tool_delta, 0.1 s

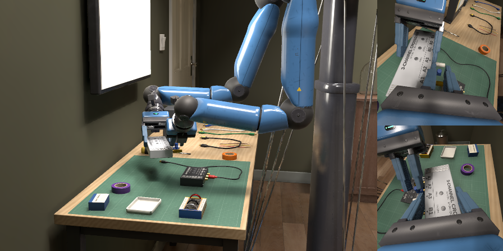R -103 363 1531, 13 63 -77, -99 0 -17, 75. L -36 354 1502, -14 63 76, 98 1 18, 21. Base. Camera 481, 0 19 98, 100 -1 0

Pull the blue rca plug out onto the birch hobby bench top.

R501500499500500500490 L499500505 B500500500
